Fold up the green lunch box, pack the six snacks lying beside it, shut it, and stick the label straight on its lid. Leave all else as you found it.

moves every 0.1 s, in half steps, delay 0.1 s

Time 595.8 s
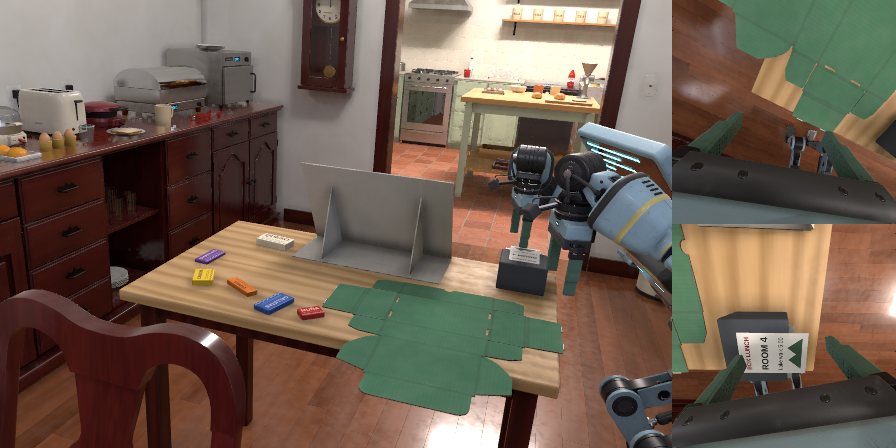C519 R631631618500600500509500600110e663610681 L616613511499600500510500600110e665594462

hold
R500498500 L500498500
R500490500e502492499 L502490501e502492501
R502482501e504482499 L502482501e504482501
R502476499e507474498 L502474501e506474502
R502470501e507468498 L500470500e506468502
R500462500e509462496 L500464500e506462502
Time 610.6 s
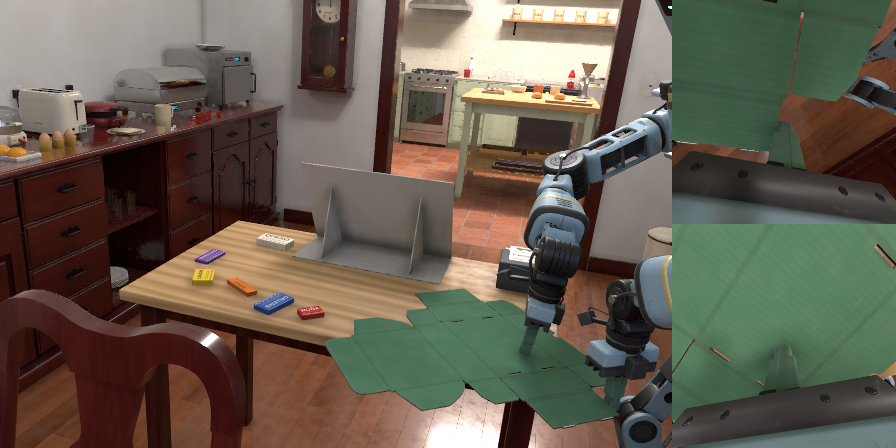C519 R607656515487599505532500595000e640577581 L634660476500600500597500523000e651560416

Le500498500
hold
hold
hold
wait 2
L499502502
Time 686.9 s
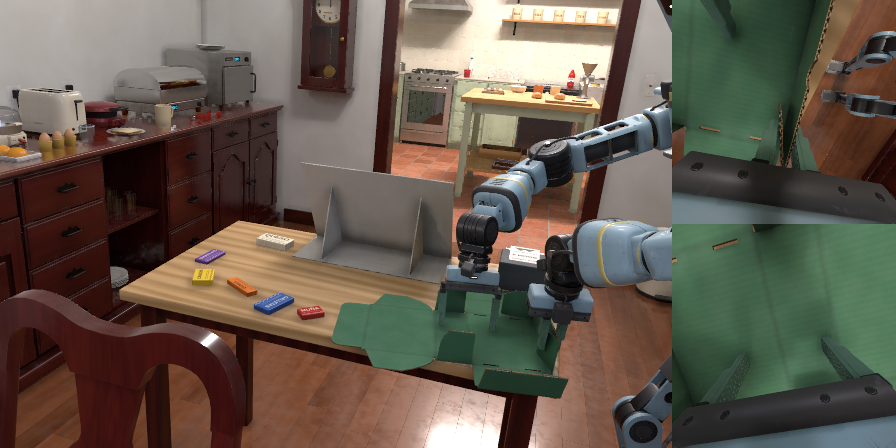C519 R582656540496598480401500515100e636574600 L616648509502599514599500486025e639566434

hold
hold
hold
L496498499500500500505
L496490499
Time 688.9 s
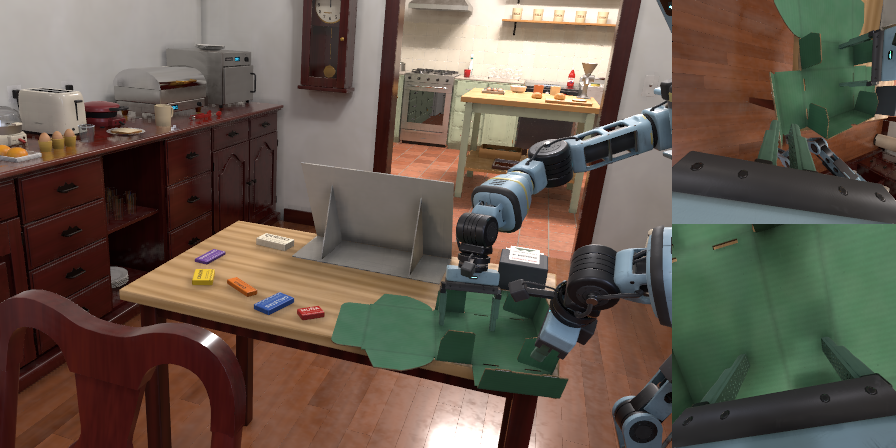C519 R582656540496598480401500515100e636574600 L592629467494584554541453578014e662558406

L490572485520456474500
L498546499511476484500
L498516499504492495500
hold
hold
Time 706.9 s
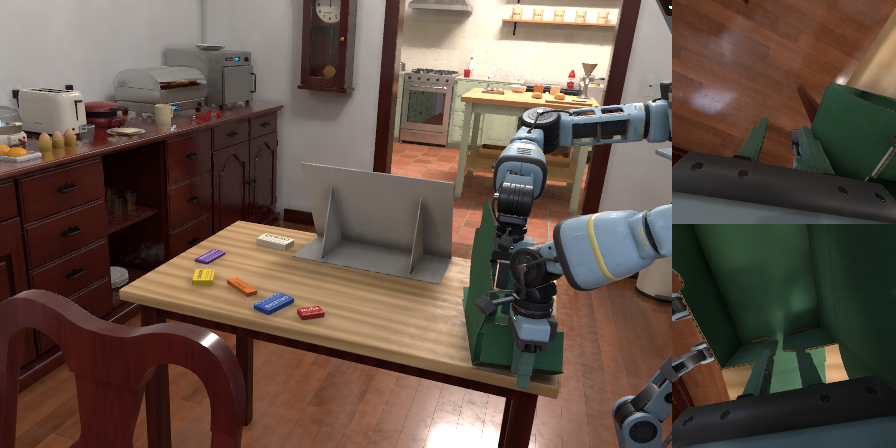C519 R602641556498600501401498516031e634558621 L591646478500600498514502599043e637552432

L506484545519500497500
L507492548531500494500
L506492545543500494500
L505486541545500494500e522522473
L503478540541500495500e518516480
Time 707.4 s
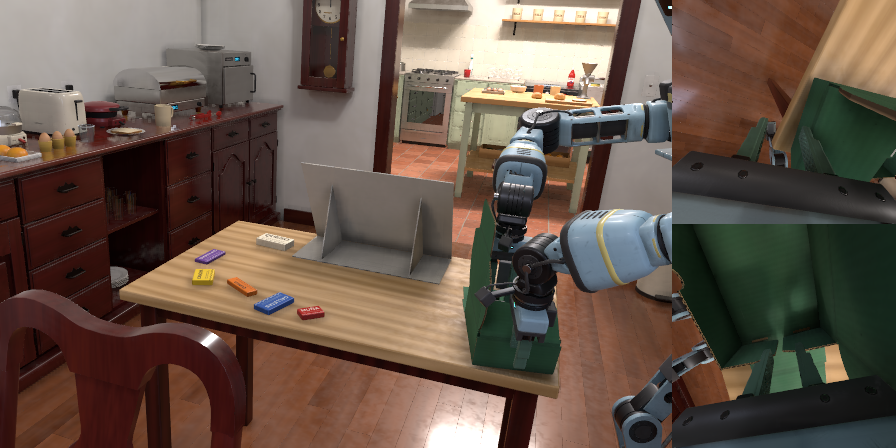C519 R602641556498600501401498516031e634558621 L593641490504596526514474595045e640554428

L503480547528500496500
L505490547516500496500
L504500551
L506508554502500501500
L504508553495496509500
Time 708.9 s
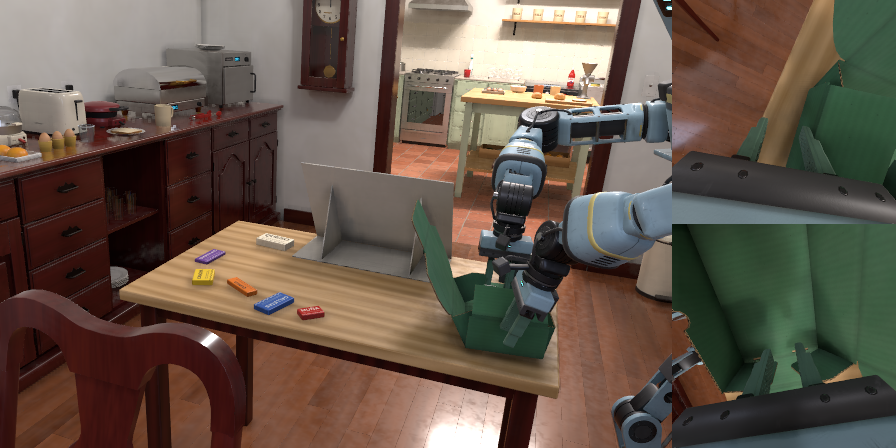C519 R601641558496600502402496517031e634557622 L592640504473595514514489598045e634548437

L500502500
hold
hold
R500470500499500496540 L499502489
R498436501498502493540 L495502480
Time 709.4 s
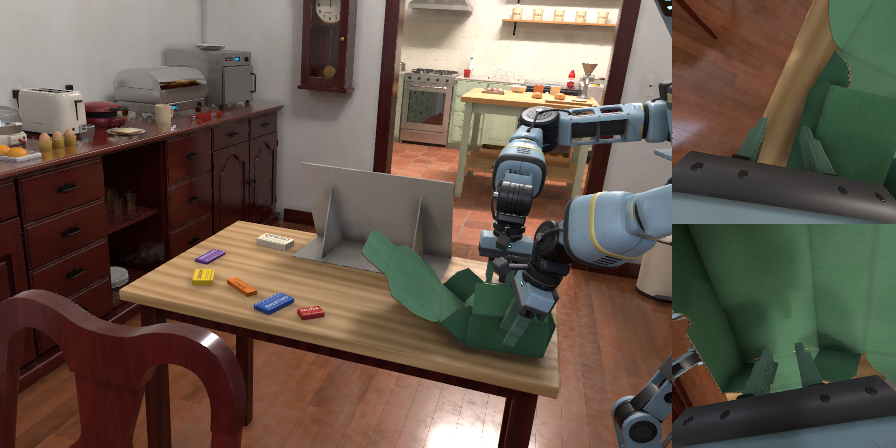C519 R601640557497600502402497517031e634557622 L592640503473595514514489598045e634547436

R488412513496502491540 L494500471
R475412530497504489540 L494502463
R452444553497504489540e506472523 L491500458
R439488568497504489540e506496514 L492496456
R451530555496502491535e502522501 L491490458
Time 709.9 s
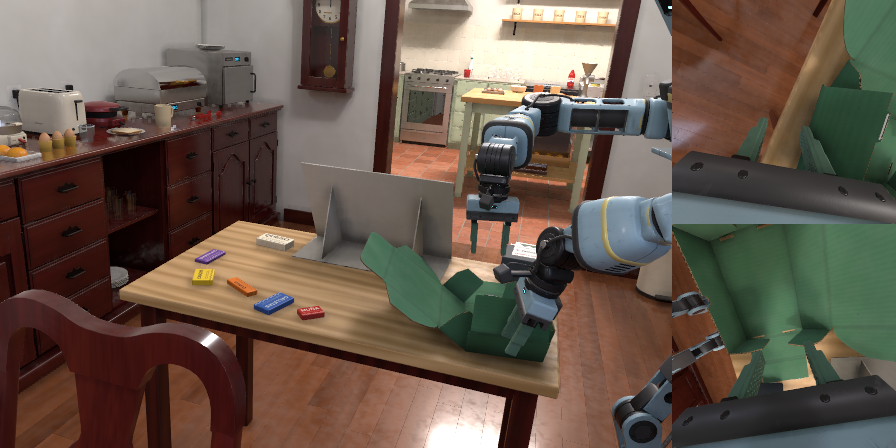C519 R593621566506600499402506520062e635548627 L590639494473595514514489598045e638547430

R475552528496502493500e500532492 L490478462
R491540510499502496500 L494458469
R498514501 L495434480
L498420493
L501422504e512456489
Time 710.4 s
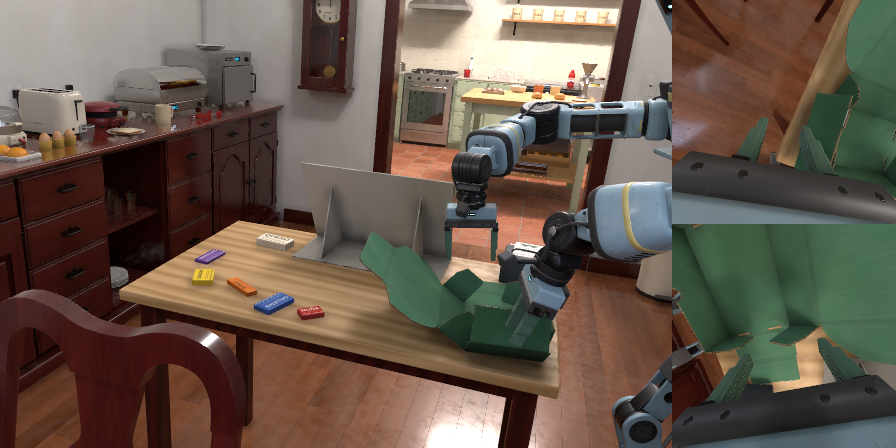C519 R588628572511599497403511521090e635553626 L588627486473595514514489598045e643541423

L500450506
hold
hold
R500500500 L500502500
hold
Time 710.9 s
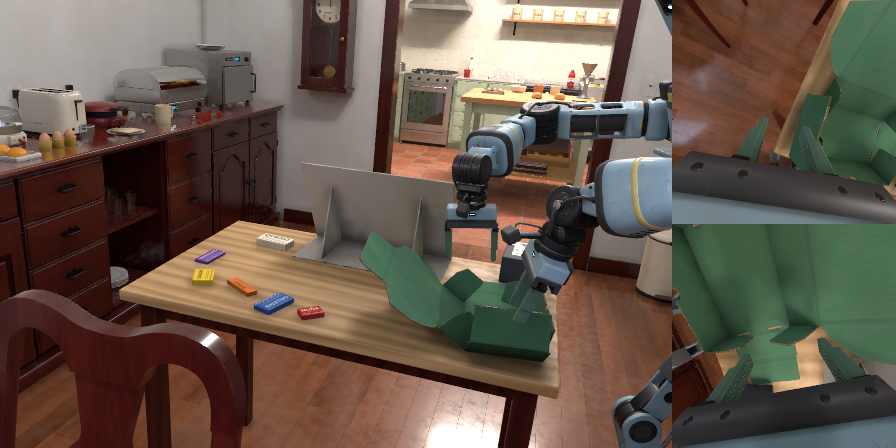C519 R588628572511599497403511521090e635553626 L588619486473595514514489598045e644535421

hold
R502500501 L502500501
R502498501 L504500501
hold
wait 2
L503492534500500500540
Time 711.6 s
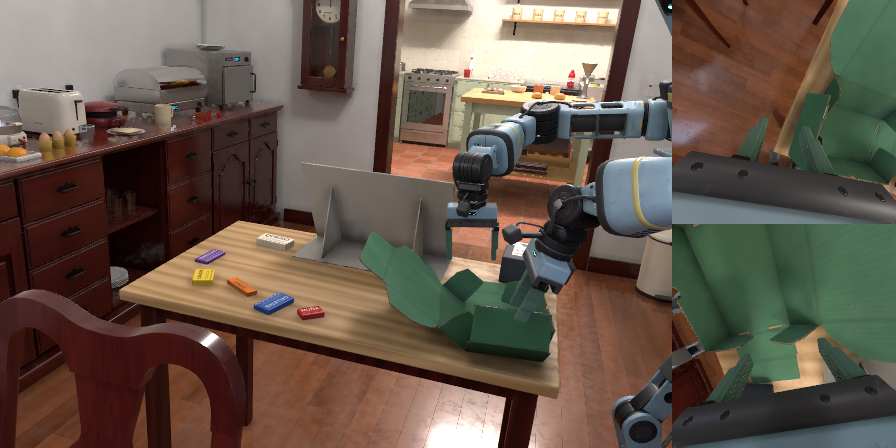C519 R588628572511599497403511521090e635553627 L589618487473595514514489598045e644535421

L505482570
L507486593e460488561
L508494604e456490575
L509496608e459496580
L510502603e462504583
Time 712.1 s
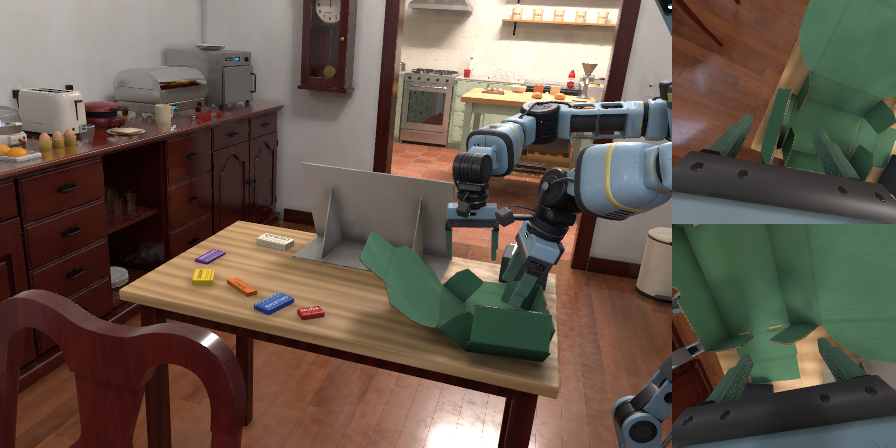C519 R588628572511599497403511521090e635553627 L590616505473595514514490598085e636533434

L508526575497502497500
L503552547493504494500
L501570540493504494500
R501500498 L502584544492506492500
L503588547490506491500e486556579
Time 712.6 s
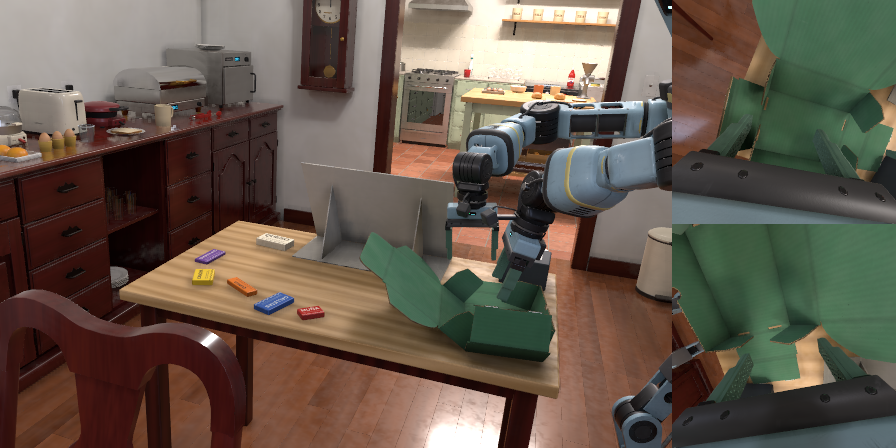C519 R588628572511599497403511521090e635553627 L591626525477597510516493599085e628540453

L503586547490506491500e491554583
L503576542492506492500
L503564532493504494500
L501552517
L501550504498500499500
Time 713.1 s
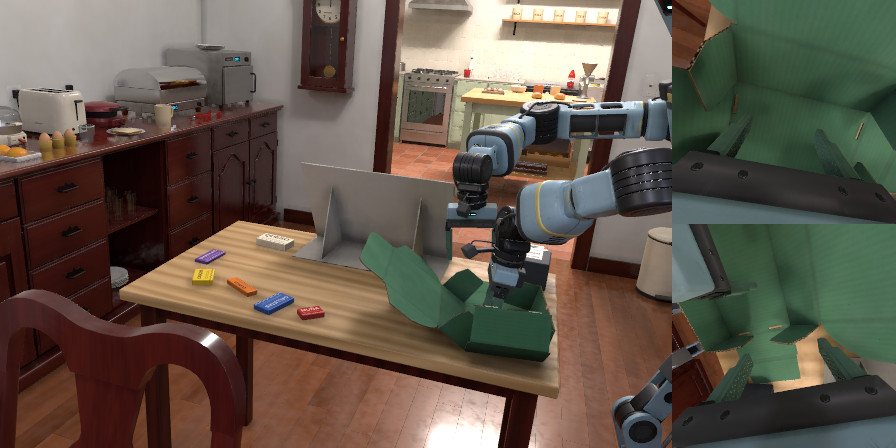C519 R588628572511599497403511521090e635553627 L592647537486599503521500598085e626555473

L499542498
L500530500
L500516500
hold
hold
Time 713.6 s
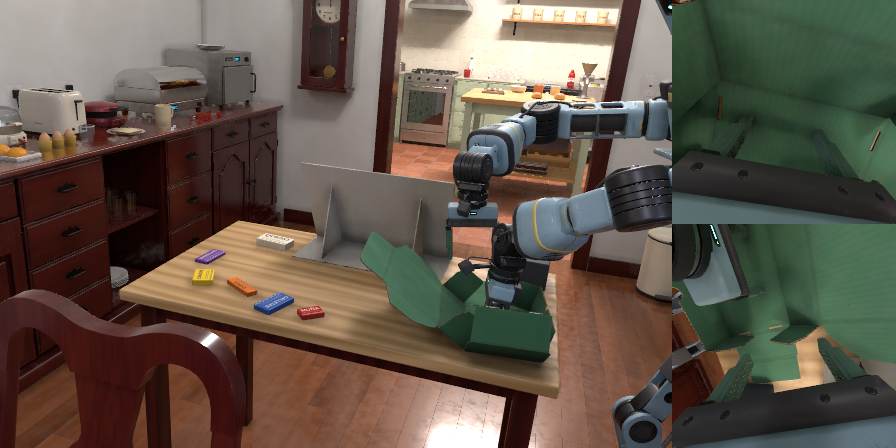C519 R588628572510599497403511521090e635553627 L592656537486599503521500598084e627562476

hold
R496500493 L499512489
R494500484 L496512476e499496487
R494500476 L492512462
R494500471 L490512454
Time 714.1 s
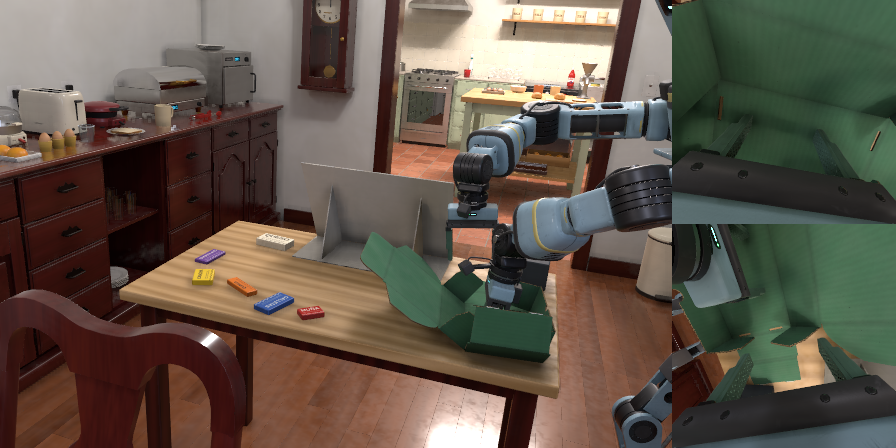C519 R588628570511599497403511521090e635553625 L592656536486599503521500598085e627561475

R492500469 L489512449
R492498471 L491512452
R493500473 L494512457
R493500479 L494512463
R497500489 L496512476
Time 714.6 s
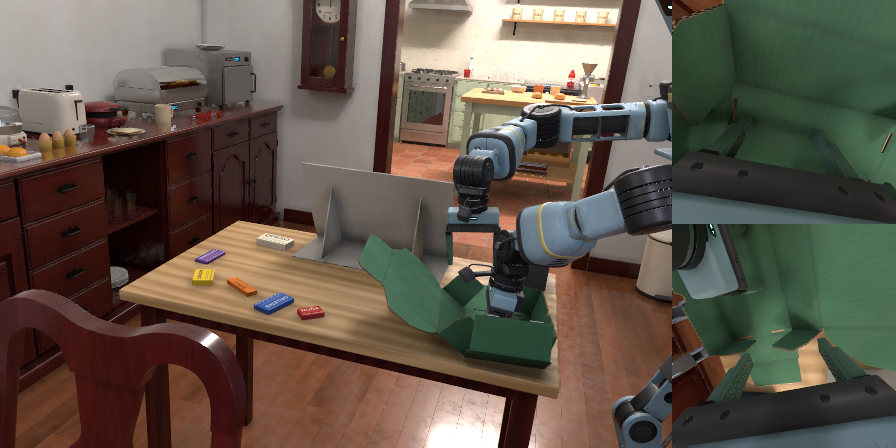C519 R587628562511599497403511521090e633554618 L590656526486599503521500598085e627560467

L498512485
hold
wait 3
R496500499
hold
hold
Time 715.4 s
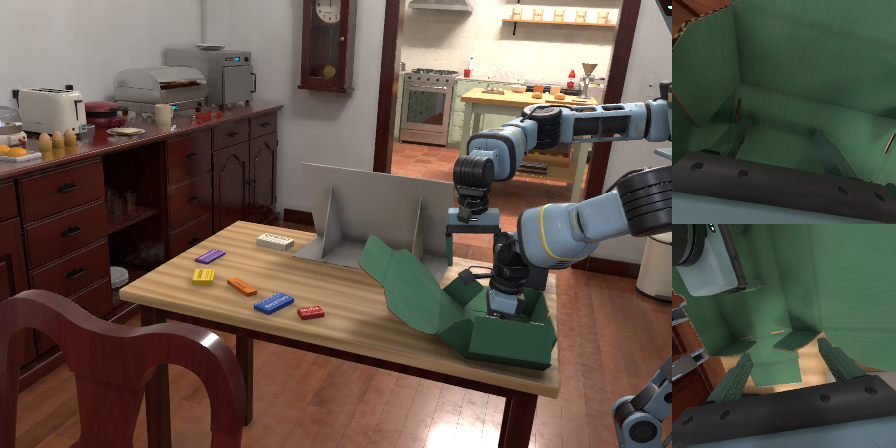C519 R586628561511599497403511521090e633554617 L589656524486599503521500598084e627560465

R498502499
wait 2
R499504510
R500512521501500502500
R504538516501500504500
R508560502500500506500e503522503
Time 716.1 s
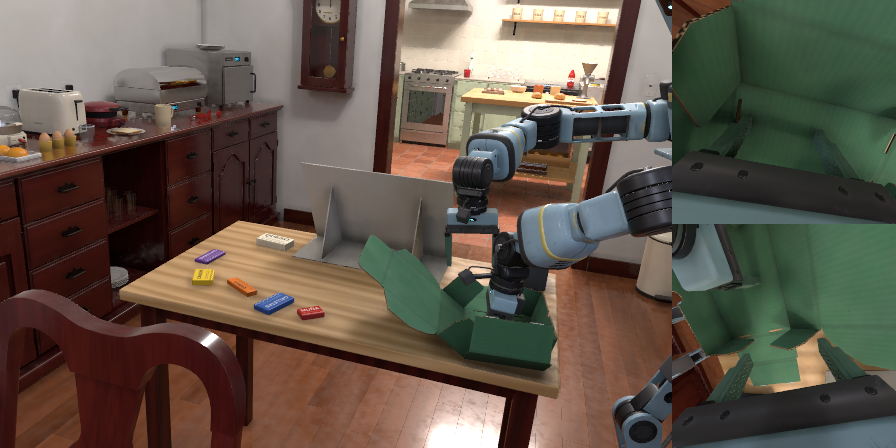C519 R586629563510599498403510521090e633555618 L589656524486599503521500598085e627560465

R514550496502500507500
R518520495502500507500
R524502494
R527494493499500498500
R531494492498500493500
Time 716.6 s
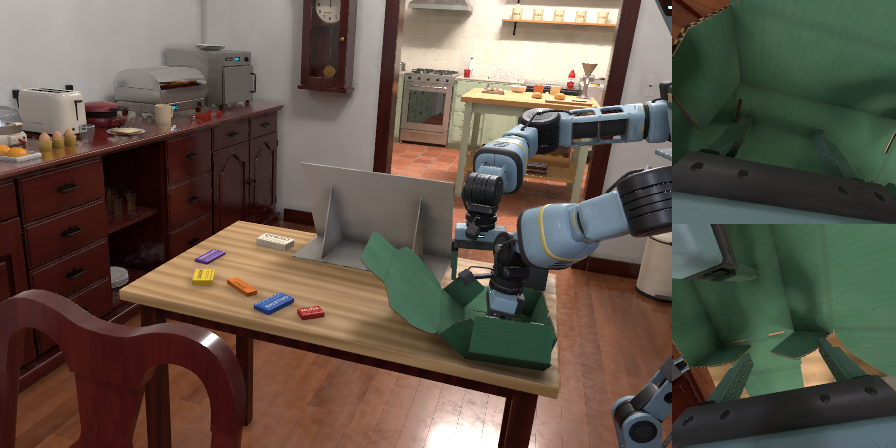C519 R591638563504600499402504522090e634557621 L589656524486599503521500598085e627560465

R531494492498500491500
R533498493499500489500
R531500492497500489500
R529506492
R527510493500500500500
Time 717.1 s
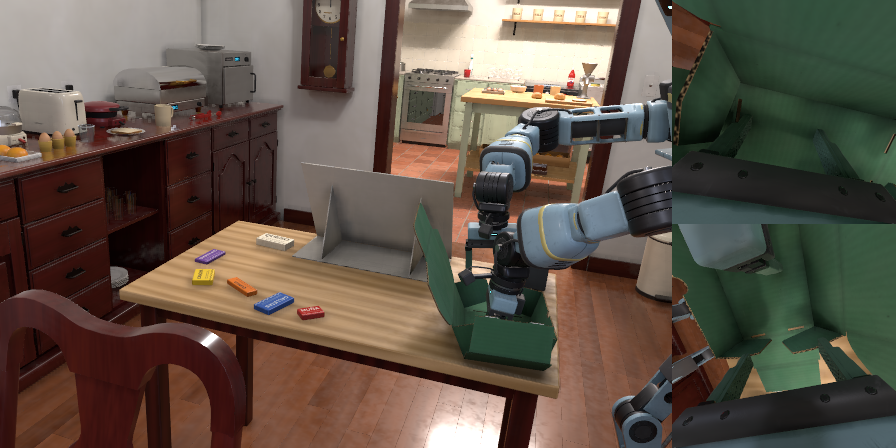C519 R599636561511599497403511522090e635557624 L589656524486599503521500598085e627560465

R520514495504500509500e502492507
R513514497504500514500
R507512498502500509500
R504510499501500504500
hold
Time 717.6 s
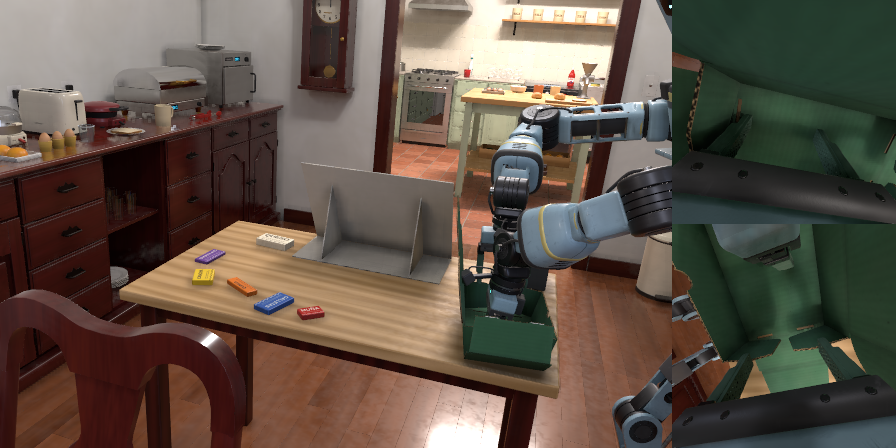C519 R604639560503600499402503522090e635556625 L589656524486599503521500598085e627560465

hold
R498510501500500500492
R496514501501500502500
R496512501
R498512501
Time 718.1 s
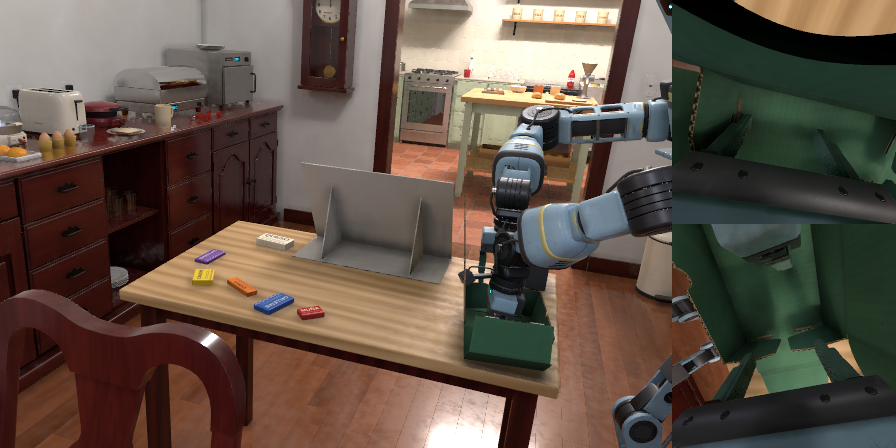C519 R604639560501600499402501522081e635556625 L589656524486599503521500598085e627560465

R498512501
hold
hold
R500514500501498498494 L501498496498500499460
R502516501 L504482501
R502514501499500498500 L509450511e493460496
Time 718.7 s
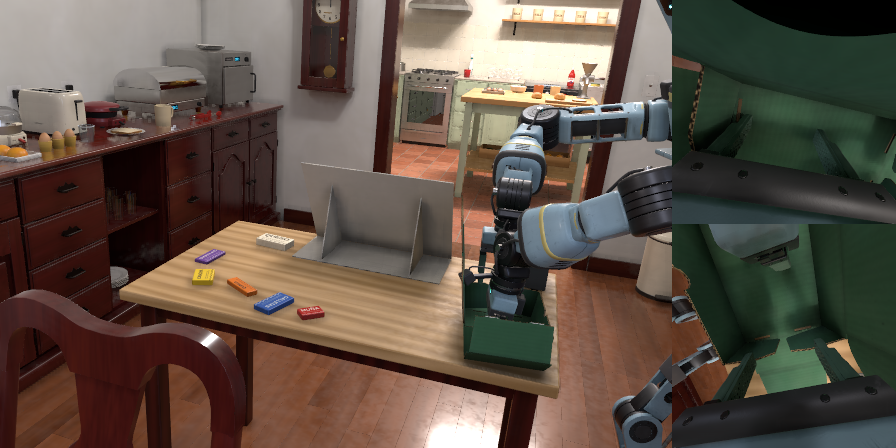C519 R604640560500600500402500521075e635557625 L589656524486599503521500598085e627559465

L515424515e493442490
L516410511e497436482
L513402506e500434479
L509398498e503434474
L502402486e507440467
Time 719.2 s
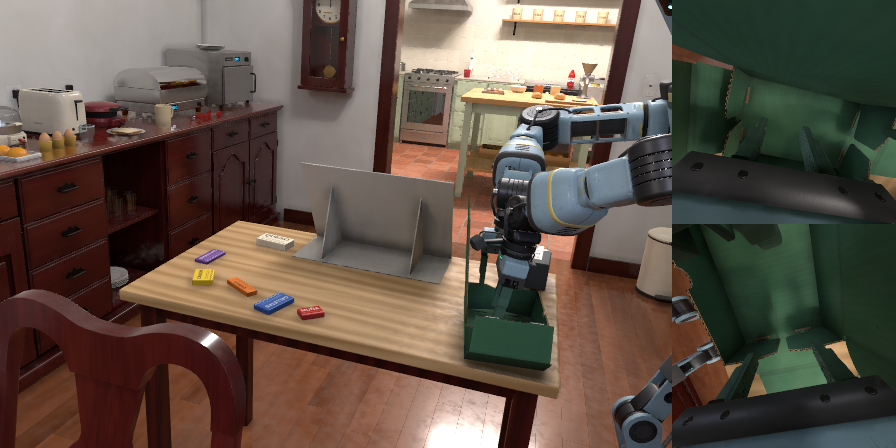C519 R604640560500600499402500521075e635557626 L593635526486599502521501598045e626545461

L493418459e514450450
L487442434501500498500e518466436
L487474428502500494500e520484437
L489496430502500492500e518500445
L482504422503500490500e520510443
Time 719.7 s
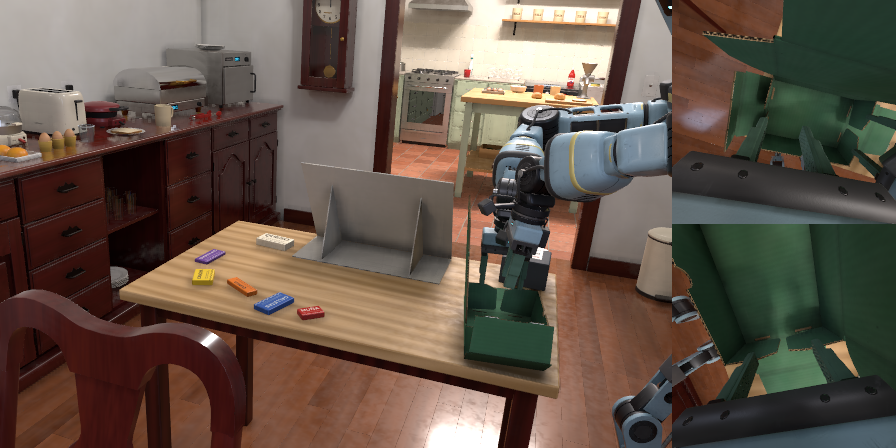C519 R604640560500600499402500521075e635557626 L592616513487599503521500598045e630533447

L482510410503500488500e526512437
L482508403505500489500e528512439
L483510404504502487500e527514447
L484508417503502488500e522514460
L485502435502500492500
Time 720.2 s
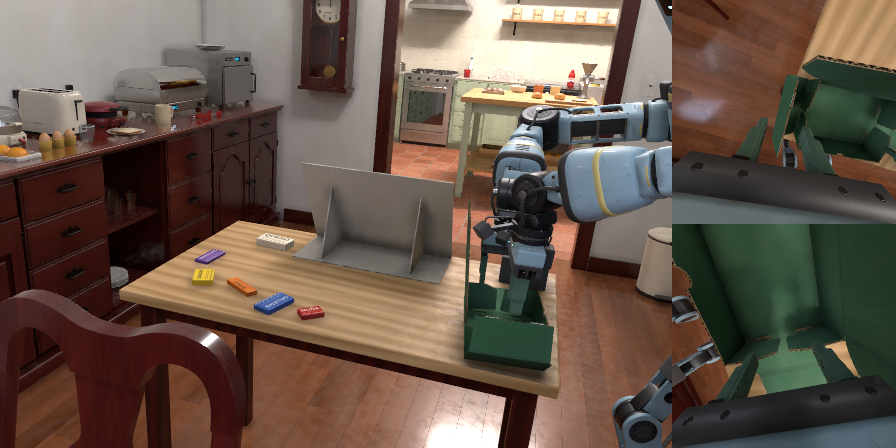C519 R604640560500600499402500521075e635557626 L588618489498600507521494598045e637536431

L493504465
L496502491501500498500
hold
hold
L498500499
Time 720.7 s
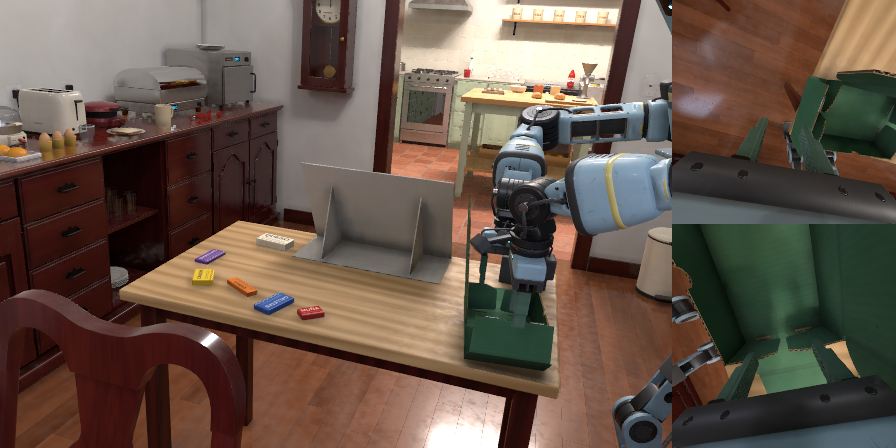C519 R604640560500600499402500521075e635557625 L586618480502600508521491597045e640538427

hold
hold
L496500499
hold
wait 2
L500550508
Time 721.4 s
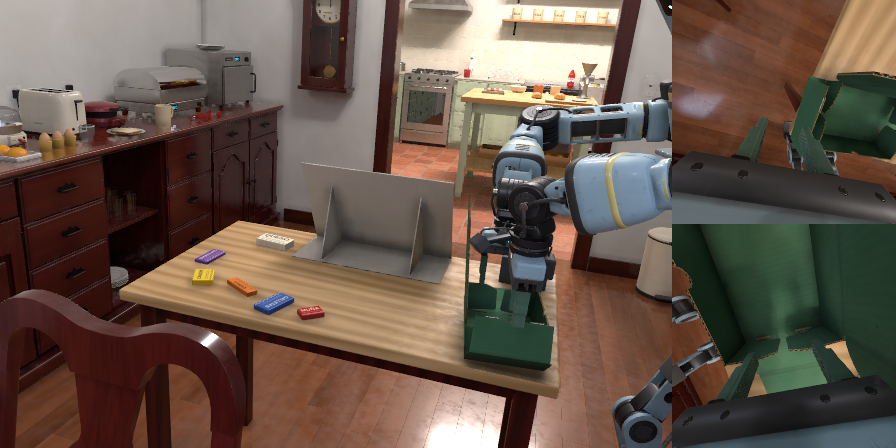C519 R604640560500600499402500521075e635557626 L586618480502600508521491597045e640538427

L503594518
L507582527504500499500e486540521
L506544537513500499500e492524514
L509520542519500497500
L509510540524500494500
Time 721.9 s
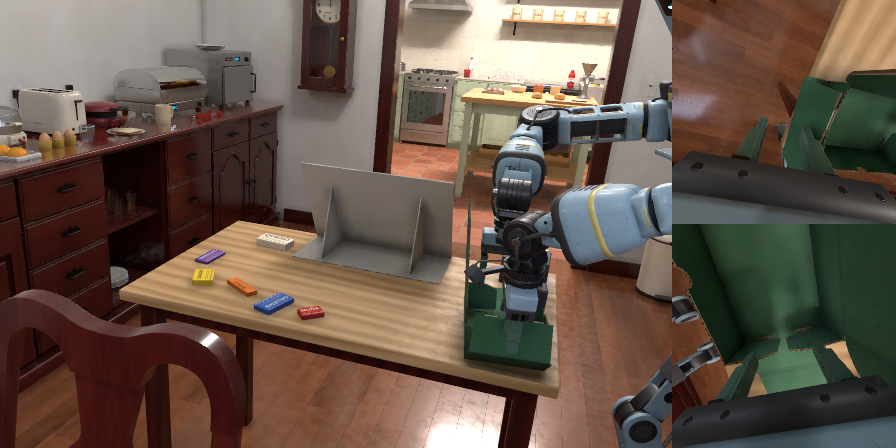C519 R604640560500600499402500521075e635557626 L587634487503599515521485597045e637546431

L509510540527500493500
L508512544529500494500
L508512544527500493500
L508512540523500494500
L504508524513500497500
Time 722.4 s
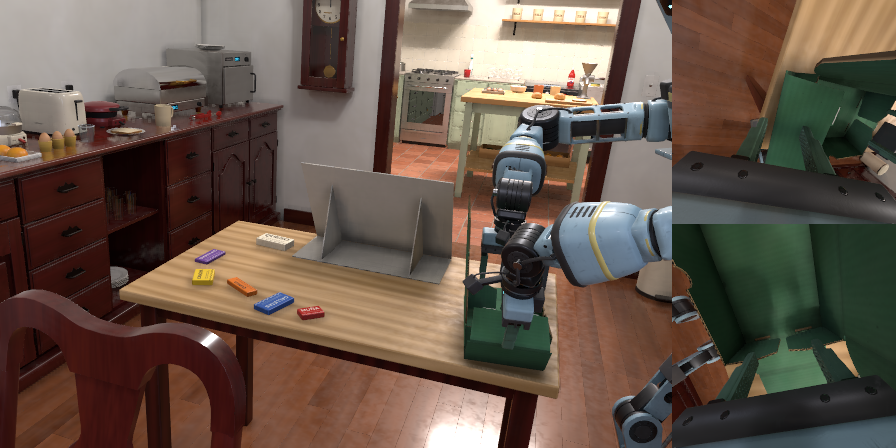C519 R604640560500600499402500521075e635557625 L590636498509592539519460590045e638554430

L500504508
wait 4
L499502502
hold
hold
hold
L509506519502500499500
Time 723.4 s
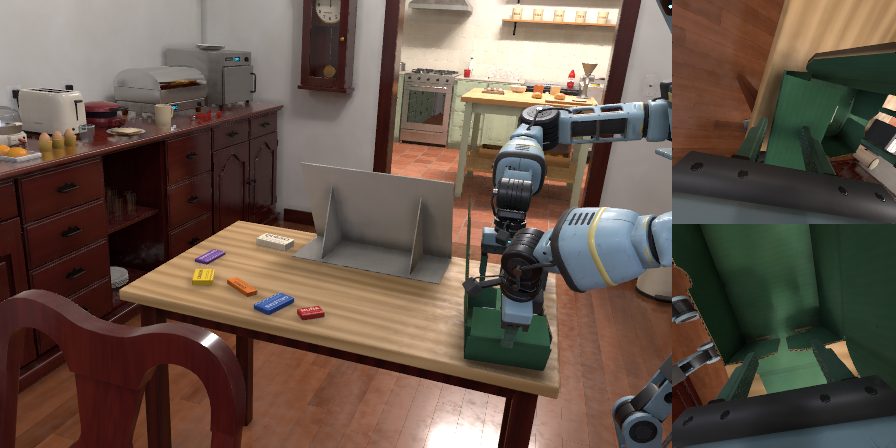C519 R604640560500600499402500521075e635557625 L590637501509590542519457588045e639557431

L517508536504500499500e493502510
L515510535500500500500
L507508527495500503500
L500506523491496510500
L495502519488492520500
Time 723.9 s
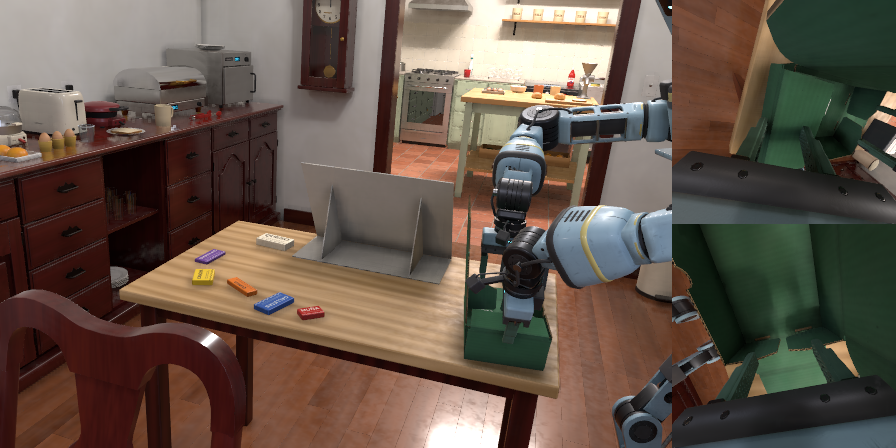C519 R604640560500600499402500521075e635557626 L593638508507591541519458589045e637557433

L490502514479490531500
L488506511468490539500
L489510509467494543500e473450553
L489514503467496545500e477470554
L489514501468496547500e481502551
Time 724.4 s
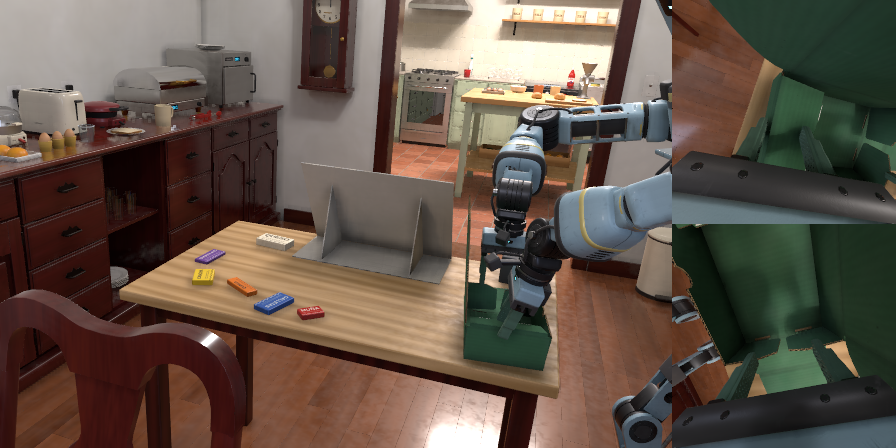C519 R604640560500600499402500521075e635557626 L591640511473595518522488597045e632546441

L487514496465500550500e490540537
L482514489461504556500e495566532
L484510489471504544500e498552529
L491504495486502521500
hold
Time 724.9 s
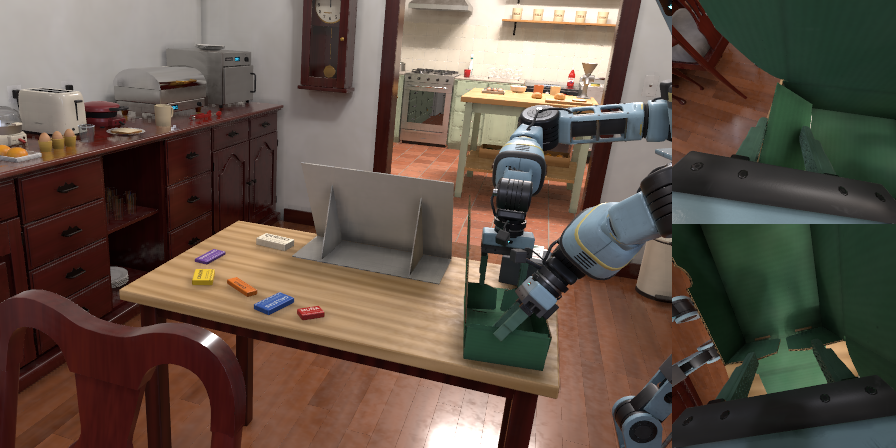C519 R604640560500600499402500521075e635557626 L588642510436576494520525595046e629554451

L499504498
L499504498500500500482
L498508491502500499500e504510485
L497514482505500497500e514524466
R500510500 L499524487512500495500e517530463
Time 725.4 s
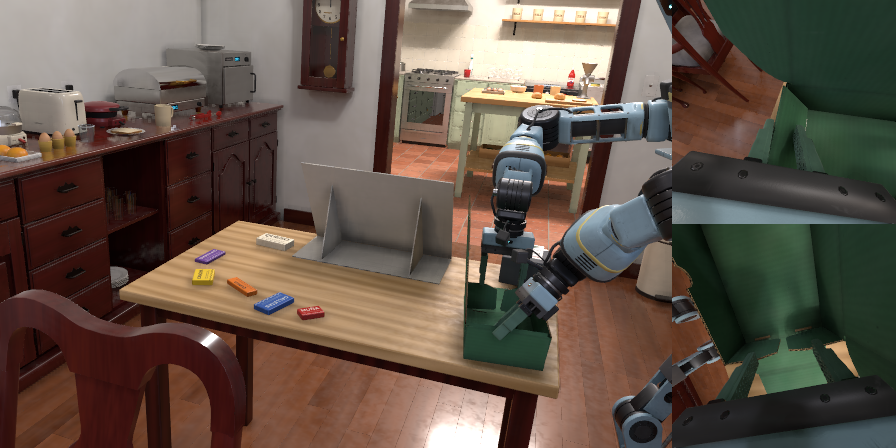C519 R604640560500600499402500521075e635557625 L588642509435576494520525595028e629555451

R500506500 L500528494516498494497
R500502500 L501534496518498495500
R500498500 L502538499518500495500
L503540497514500496500
R498498499 L502536499507500496500
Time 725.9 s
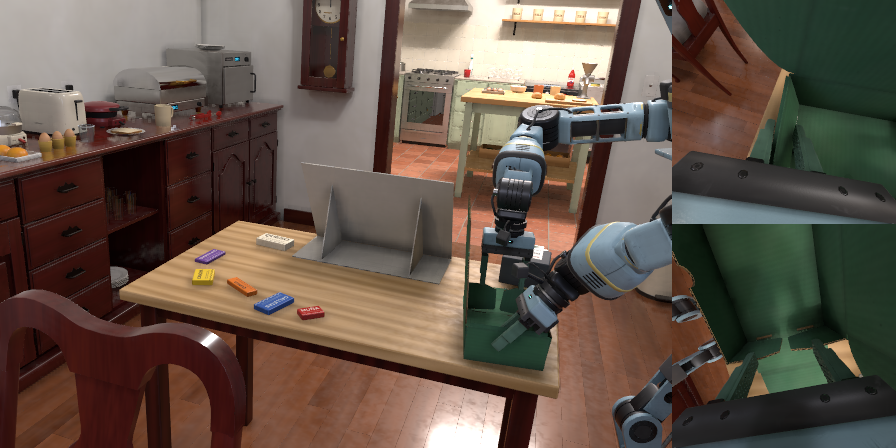C519 R604639560500600499402500521075e635557625 L588648508438578507521508597026e633561442

L502532501503500497500
L502532501
L502534501501498498500
L502534501
hold
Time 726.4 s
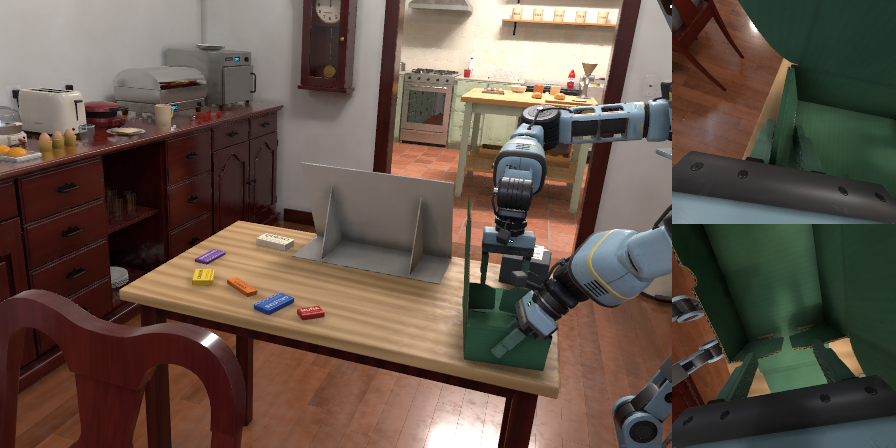C519 R604639560501600499402501521075e635556625 L588651509440579509520505598026e635564441

hold
hold
L498518499503502505490
L498510499503502505490
L498508499503502505490
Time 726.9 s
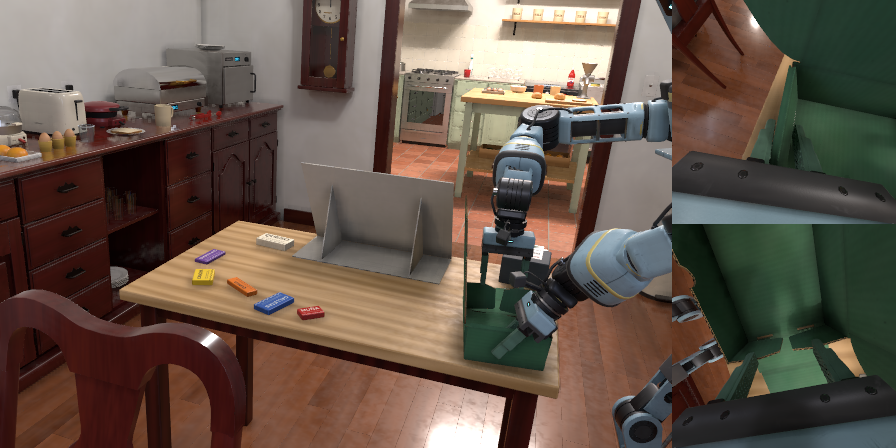C519 R604639560501600499402501521075e635557625 L588651508441580508520505598020e634563441

L498510501502502507490
L498514499500500506491e501510504
L499522498498500506493
L501526498498498506493
L500530500498498506494
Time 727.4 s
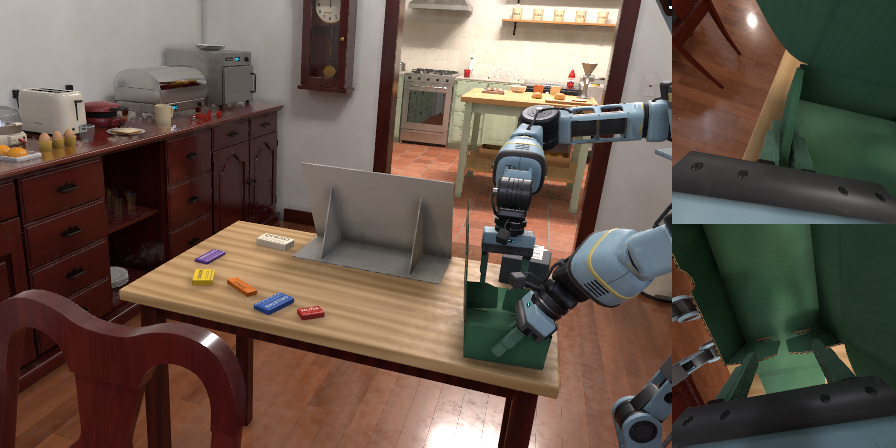C519 R604639560501600499402501521075e635557626 L588651508441580511522502598011e635563441

L500530500496498505495
L500530500496498507495
hold
hold
L500532500494496507515
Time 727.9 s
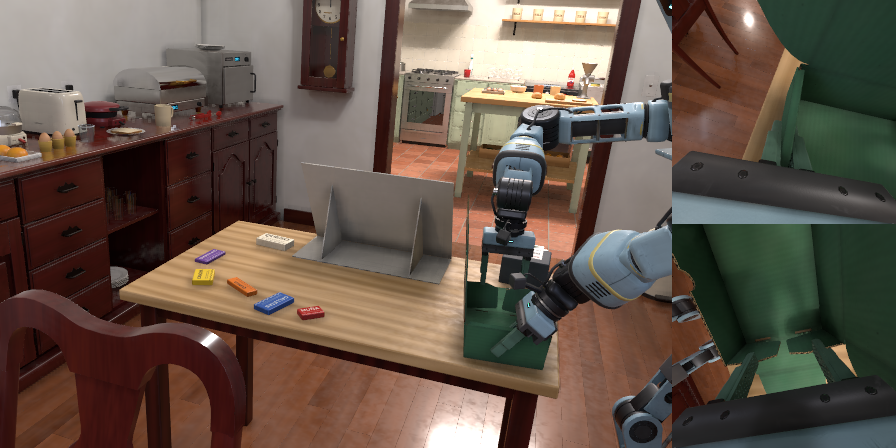C519 R604639560501600499402501521075e635557625 L588651508441580513523501597009e635563440

L500534500
L501530498494496507495
hold
hold
hold
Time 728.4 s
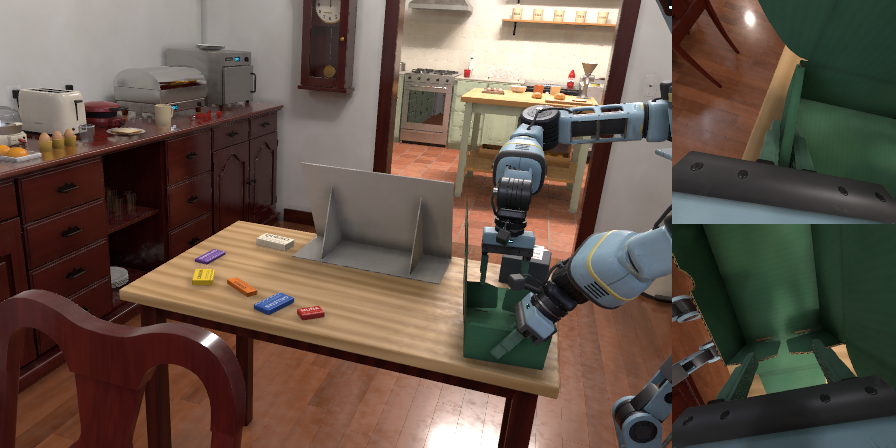C519 R604639560501600499402501521075e635557626 L588652509442581512523502597012e635563441

hold
L498526499498496508500
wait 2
L498526499498496508494
L498526499498496508494
L499526498498496508494
L498526499495496509495
L498526499495496509495
L498526499495496509495
hold
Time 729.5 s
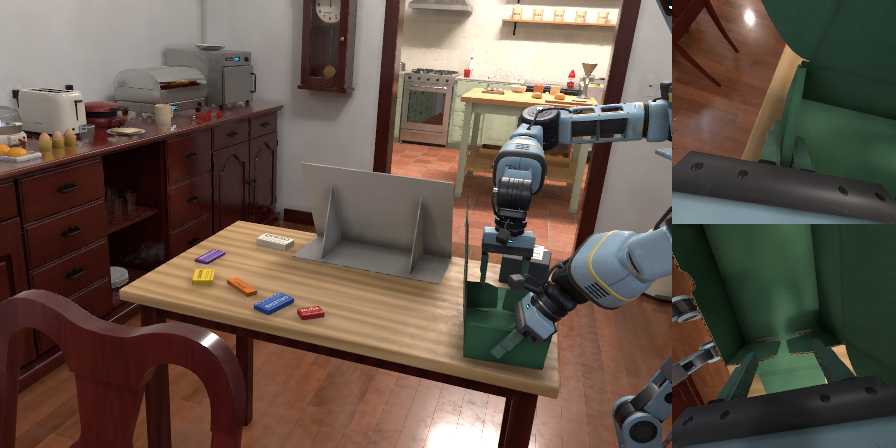C519 R604639560501600499402501521075e635557626 L588652508442581512522501597009e635563440

hold
L498528499495496509515
L498530499
L498530499495496509496
hold
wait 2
